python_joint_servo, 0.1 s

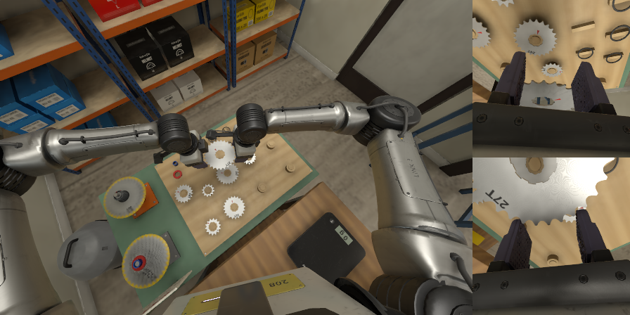R joints 77 33 -88 117 79 -81 -3, 430 -63 182, 1 16 -99, 100 -5 0, 54. L joints 92 33 -105 116 86 -67 -9, 436 73 183, 0 -16 -99, 100 -4 1, 56. Torso joints 399. Base. Camera 215 -11 694, 35 -7 -93, -19 -98 0
right.servo_j([1.349, 0.573, -1.538, 2.043, 1.374, -1.419, -0.059])
right.gripper.move(0.054)
left.servo_j([1.606, 0.571, -1.841, 2.030, 1.505, -1.170, -0.156])
left.gripper.move(0.056)
torso.move(0.399)
base.move(0.000, 0.000, 0.000)

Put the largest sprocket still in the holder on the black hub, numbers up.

right.servo_j([1.365, 0.452, -1.521, 2.056, 1.370, -1.447, 0.088])
right.gripper.move(0.053)
left.servo_j([1.651, 0.702, -1.850, 2.140, 1.529, -1.177, -0.204])
left.gripper.move(0.055)
torso.move(0.392)
